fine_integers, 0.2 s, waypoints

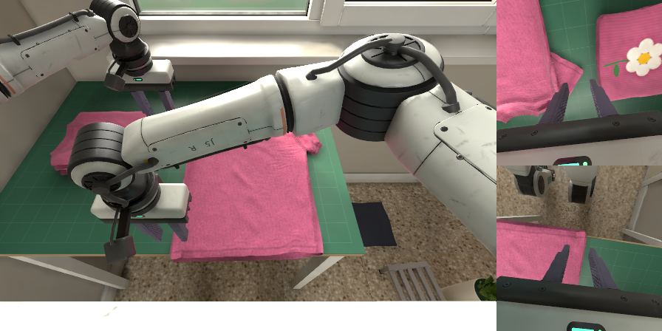R 296 157 831, 0 0 -100, 0 100 0, 41. L 608 232 852, 10 0 -100, 0 100 0, 45. Base. Head 0 55. Camera 142 0 1295, 57 0 -82, 0 -100 0
29605,15658,83094,20,-31413,67,4145,60813,23175,85172,-68,30427,8,4543,0,0,0,-9,9616

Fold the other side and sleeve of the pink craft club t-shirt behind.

29505,15757,82294,16,-31415,67,3845,60724,23174,83873,-68,30514,8,4243,0,0,0,-9,9611
